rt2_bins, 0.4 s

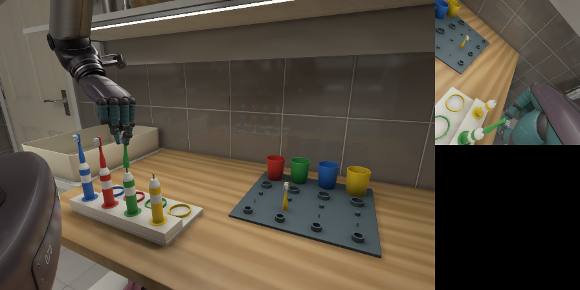R 267 303 215, -3 -7 -100, 49 -87 5, 0, tips 15 36 124, 16 54 126, 6 45 63, -10 43 56, -22 42 51. Base. Camera 196 -241 351, 46 84 -29, 87 -49 -3

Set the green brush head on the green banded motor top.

0 128 128 126 128 128 128 254 128 130 128 128 126 128 128 128 128 128 128 128 128 128 128 128 128 128
